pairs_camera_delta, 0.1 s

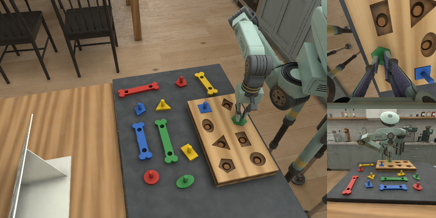R 305 23 975, 1 66 75, -100 -3 4, 14. Base. Camera 822, -1 -66 -75

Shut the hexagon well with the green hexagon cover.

position x=+0 y=+1 z=+1 grip=+15 | base forward=+0 left=+0 turn_left=+0.0
